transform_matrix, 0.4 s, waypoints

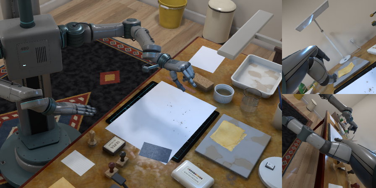R 583 42 55, 17 19 -97, -22 96 15, 93, tips 123 8 34, 27 141 92, 5 150 97, -17 141 93, -39 120 81. L 634 522 156, 65 31 -69, -62 -31 -72, 28, tips 15 -15 122, 15 -80 123, 6 -36 86, -9 -31 79, -18 -32 70. Camera 1628 -213 1104, -68 36 -64, 41 91 7
right matrix: -0.961 -0.219 0.168 0.583 -0.187 0.964 0.189 0.042 -0.203 0.150 -0.968 0.055; gripper: 0.093; thumb: 0.123 0.008 0.034; index: 0.027 0.141 0.092; middle: 0.005 0.150 0.097; ring: -0.017 0.141 0.093; little: -0.039 0.120 0.081
left matrix: 0.432 -0.621 0.654 0.634 -0.902 -0.305 0.305 0.522 0.010 -0.722 -0.692 0.156; gripper: 0.028; thumb: 0.015 -0.015 0.122; index: 0.015 -0.080 0.123; middle: 0.006 -0.036 0.086; ring: -0.009 -0.031 0.079; little: -0.018 -0.032 0.070

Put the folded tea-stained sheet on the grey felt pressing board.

right matrix: -0.963 -0.211 0.170 0.583 -0.179 0.966 0.187 0.041 -0.203 0.150 -0.968 0.055; thumb: 0.122 0.007 0.034; index: 0.027 0.140 0.092; little: -0.040 0.120 0.081
left matrix: 0.443 -0.631 0.637 0.561 -0.897 -0.317 0.309 0.492 0.008 -0.708 -0.706 0.176; ring: -0.009 -0.031 0.077; little: -0.018 -0.032 0.071
